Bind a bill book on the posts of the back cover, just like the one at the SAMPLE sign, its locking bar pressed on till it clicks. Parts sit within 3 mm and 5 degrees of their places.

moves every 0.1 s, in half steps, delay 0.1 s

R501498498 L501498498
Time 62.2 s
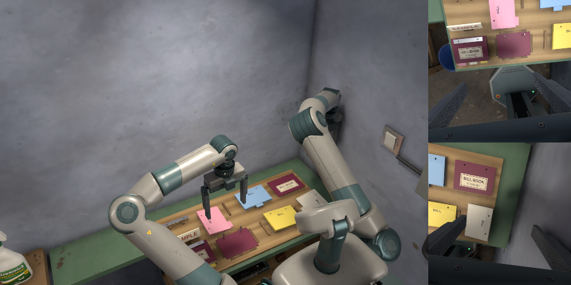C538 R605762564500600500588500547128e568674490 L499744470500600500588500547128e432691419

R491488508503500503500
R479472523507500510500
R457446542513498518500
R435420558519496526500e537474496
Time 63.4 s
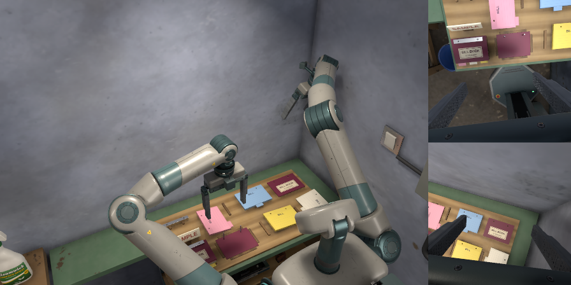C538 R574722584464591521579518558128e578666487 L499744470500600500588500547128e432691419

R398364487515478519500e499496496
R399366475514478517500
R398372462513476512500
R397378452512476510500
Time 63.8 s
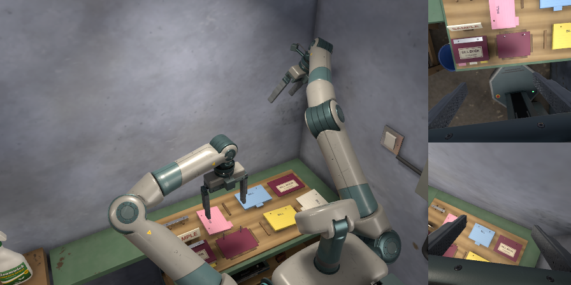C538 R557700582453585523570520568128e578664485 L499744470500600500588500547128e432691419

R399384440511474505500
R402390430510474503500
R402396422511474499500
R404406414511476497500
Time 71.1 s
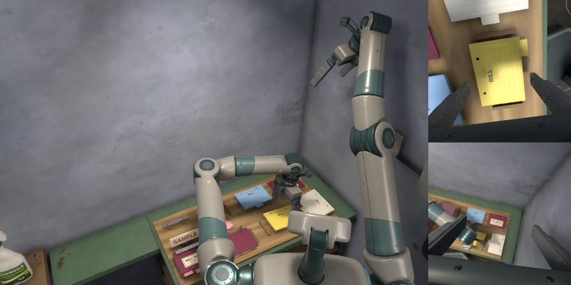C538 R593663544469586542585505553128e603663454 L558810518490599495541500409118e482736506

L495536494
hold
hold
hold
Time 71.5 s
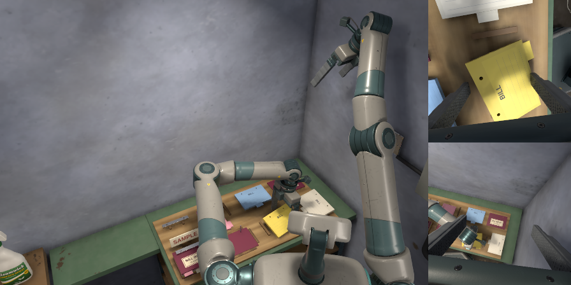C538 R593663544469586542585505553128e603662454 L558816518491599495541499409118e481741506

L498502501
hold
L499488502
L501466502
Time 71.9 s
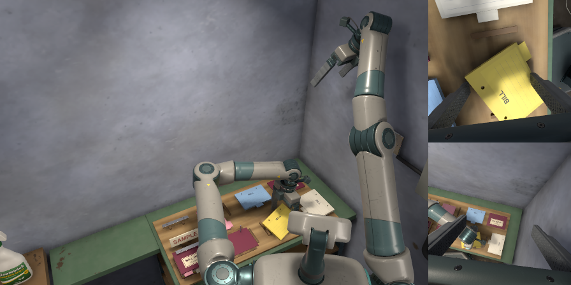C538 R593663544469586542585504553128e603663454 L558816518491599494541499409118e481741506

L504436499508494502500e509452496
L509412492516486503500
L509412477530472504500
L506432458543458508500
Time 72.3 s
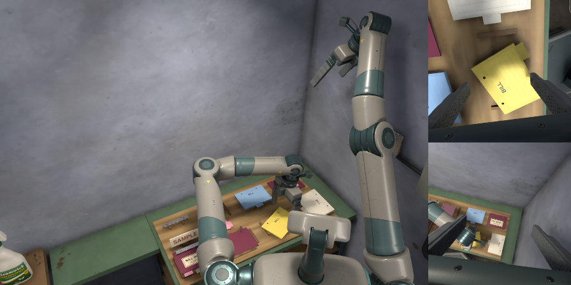C538 R593663544469586542585505553128e603663454 L559807518490600499545504411118e482735506

L500460444549452512500
L497478437546454513500
L497488447535464510500
L497492466521478506500
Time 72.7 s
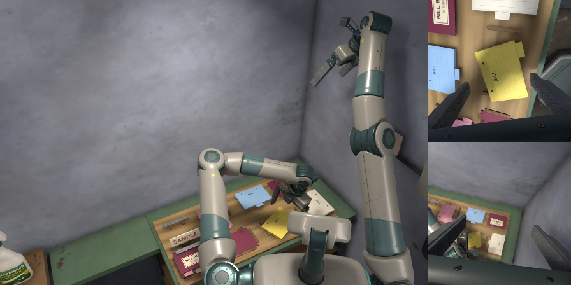C538 R593663544469586542585504553128e603663454 L559800509482596521565528429118e487723504

hold
hold
hold
hold
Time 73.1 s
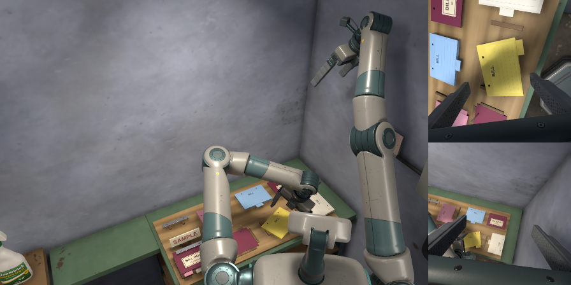C538 R593663544469586542585505553128e603663454 L559799507478594526569534436118e491720503

L489506509485498487500
L479514521470494475500
L474536526459492463500
L477556521459492463500
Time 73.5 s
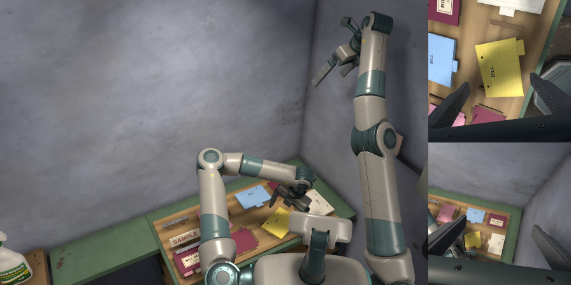C538 R594663544469586542585505553128e603663454 L557801508485598516572522434118e486723504

L487570511470496473500
L495572503
L501564498
L503552497
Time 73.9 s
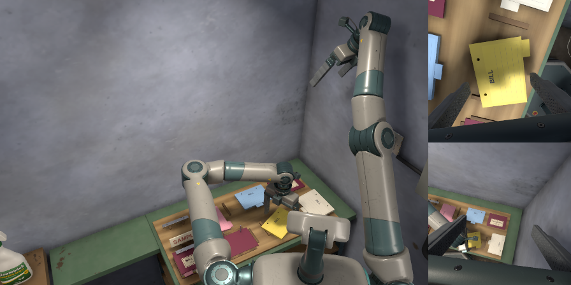C538 R593663544470586542585504553128e603663454 L555812511499600500575500434118e471736504

L501534498501498498500
hold
hold
hold
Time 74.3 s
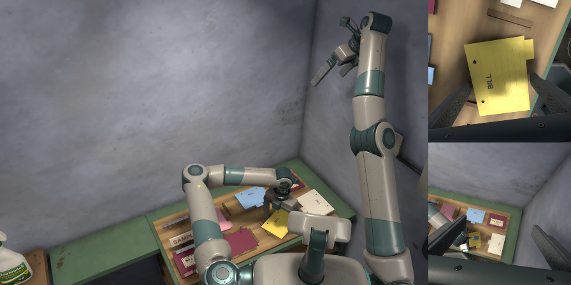C538 R593663544469586542585504553128e603663454 L555817511500600500576500435118e471741504

hold
hold
L501498498500500500460
L501498498500500500460
L501498498500500500460
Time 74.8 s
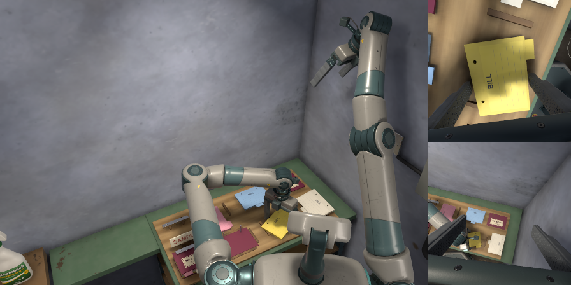C538 R593663544469586542585504553128e603663454 L555817511500600500576500435102e470741504

L501498498500502500490
L501484498500500500490e506484500
L501456498500500500490e501472498
L488432492502502501500e490454493
L462418481502508501500
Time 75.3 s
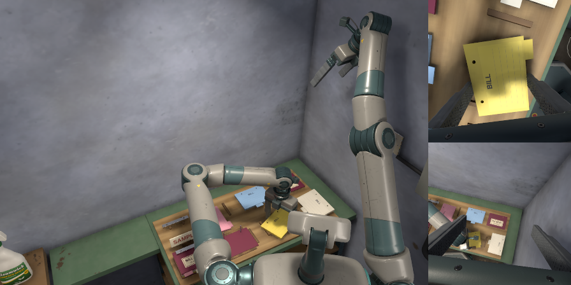C538 R593663544469586542585505553128e603663454 L555816511500600500576500434102e470739504

L427430464500516500500
L399452452500524500500
L381476445499532502500
L372490440499536502500
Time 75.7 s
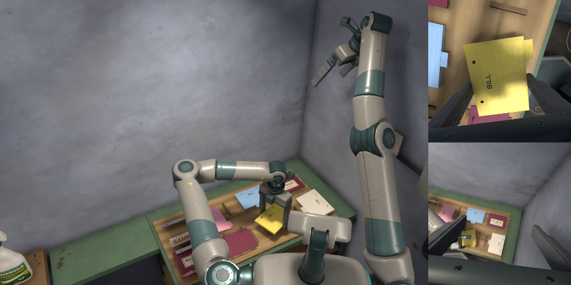C538 R593663544469586542585505553128e603662454 L546804507501600501571500429102e461733501

L370496440499538502500e376506439
L370496438499536502500e372508430
L375498441499532502500e382506424
Re510508509 L387500445499528502500
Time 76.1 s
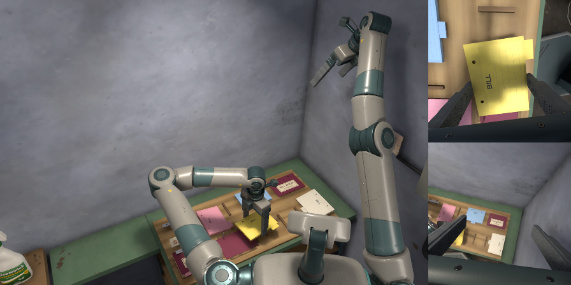C538 R593663544469586542585505553128e602662454 L525803498500600501555501416102e440733491

L409508455499520502500
L437518467499512502500
L462522481
hold
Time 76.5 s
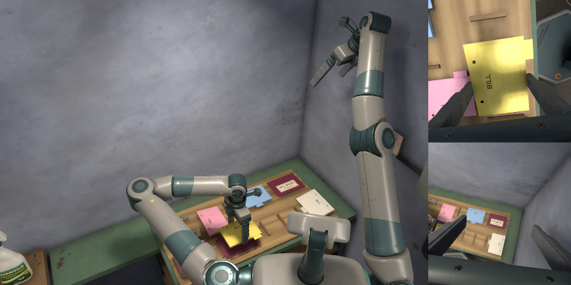C538 R593663544470586542585504553128e603663454 L508804490500600501544501410102e424735480

L495506496499502502500
hold
hold
hold
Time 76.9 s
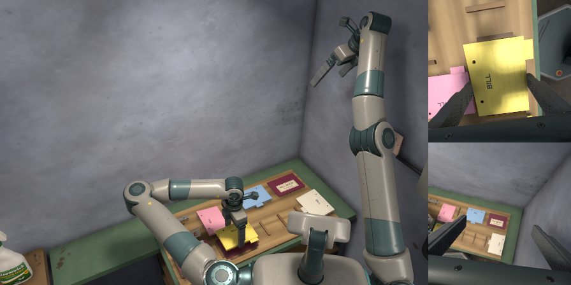C538 R593663544469586542585505553128e603663454 L506807489499600501542501409102e423737479

L501500496
L503500497499498498500
L503504497
L503508497
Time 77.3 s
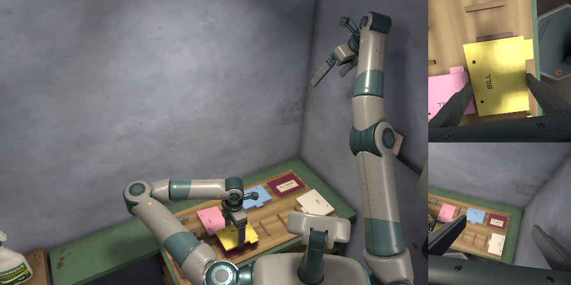C538 R593663544470586542585504553128e603663454 L506807489500600501542501409102e422737479

L501516496
L501522496
L501528496
L502530499
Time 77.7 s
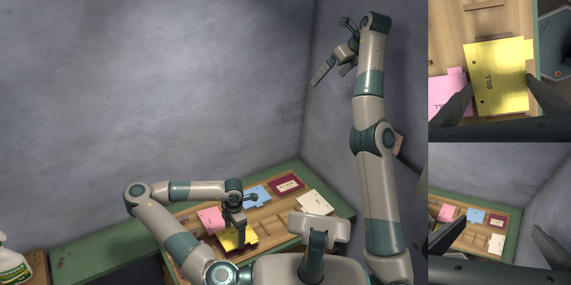C538 R593663544470586542585504553128e603663454 L506809489500600500543500410102e422739479

L502530499
L502530499
L502530499
L501528496
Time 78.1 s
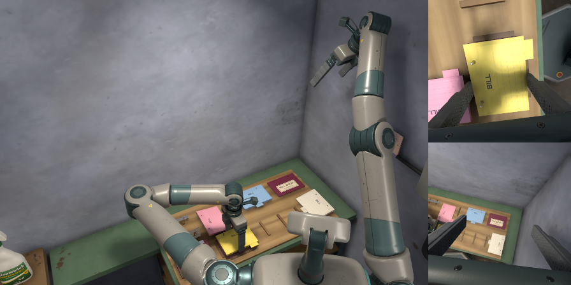C538 R593663544470586542585504553128e603663454 L506815489500600500543500410102e422742479

L501518498
hold
L502502499
hold
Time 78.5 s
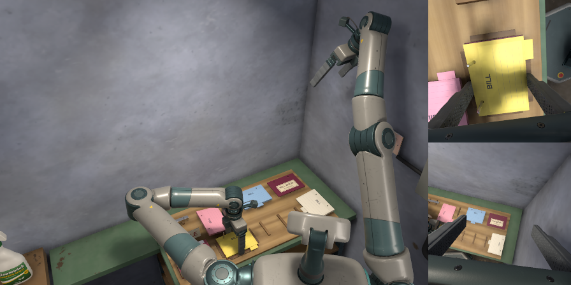C538 R593663544470586542585504553128e603663454 L506818489500600500543500410102e422744479

hold
L502500499500500500517
hold
hold
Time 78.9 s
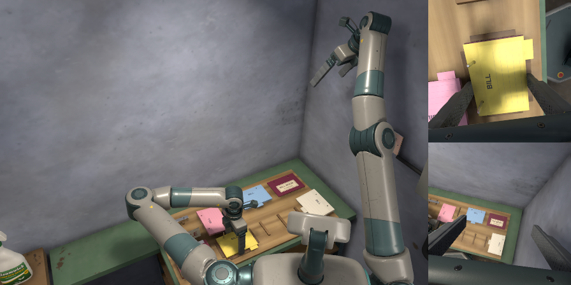C538 R593663544470586542585504553128e603663454 L506818489500600500543500410116e422744479

hold
L501496498
L501472498
L502440499e502466499
L514410502500494500500e509446505
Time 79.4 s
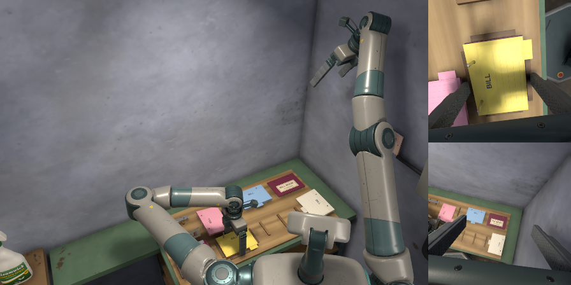C538 R593663544470586542585504553128e603663454 L506817489500600500543500410119e422744479

L531398509500488500500e527434516
L564416523498474499500
L596444536496464499500
L618472546495452496500
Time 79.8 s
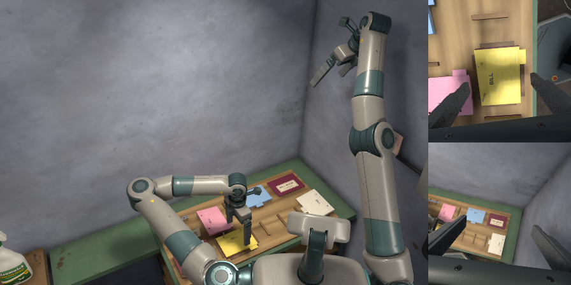C538 R593662544470586542585504553128e603663454 L512802491501600500551499414119e426735481

L629486550495444496500e612484572
L631494550495436494500e615486564
L632496548497432495500
L634496549498428493500
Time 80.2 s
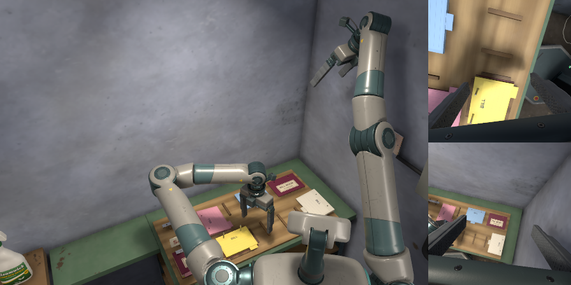C538 R593663544470586542585504553128e603663454 L532800500503600497575496434119e444731493

L633496551498426493500
L634496553498424491500
L632496555500424492500e611494532
Re502504507 L632496555500426492500e611494528
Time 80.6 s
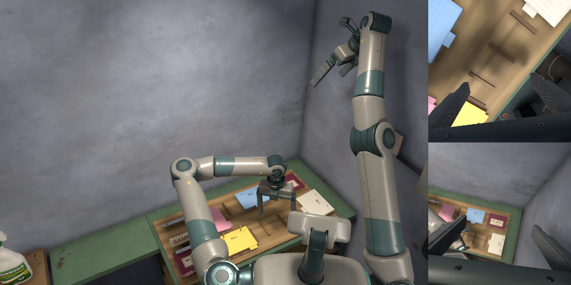C538 R593663544470586542585504553128e603663454 L553800508507600497595492470119e462730501

L632496555502428492500e612494522
L632498555502432492500e613500518
L630498554502436492500e617500513
L628498554504442493500
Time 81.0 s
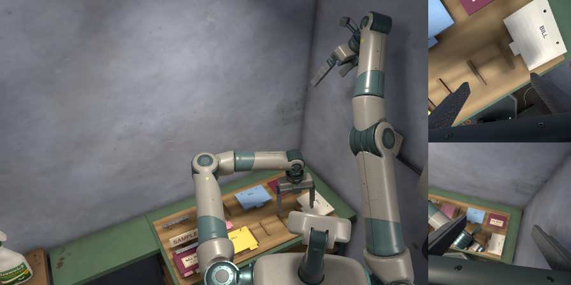C538 R593663544470586542585504553128e603663454 L575799517511599500599489510119e481729505

L622496552504448493500
L608496546504458493500
L589496538504470495500
L557498525503482497500
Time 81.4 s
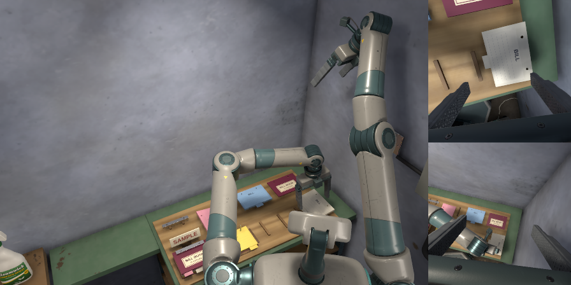C538 R593663544469586542585505553128e603663454 L594799525513599505592486537119e500728505

hold
hold
hold
hold
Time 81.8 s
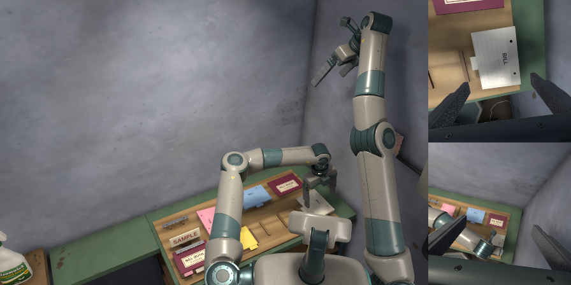C538 R593663544469586542585505553128e603663454 L600799528514599506590485542119e507729505

hold
L504526501
L508552502
L510576503
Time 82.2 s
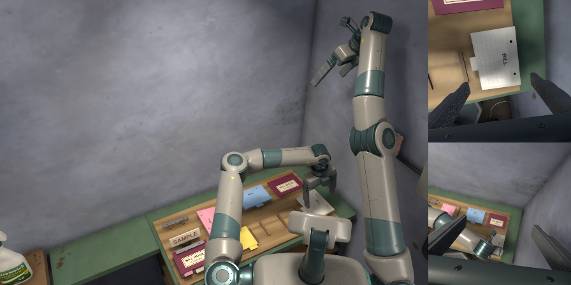C538 R593663544469586542585505553128e603663454 L600801528514599506590485542119e507729505

L510580503
L508572502
L508556502
L504536501
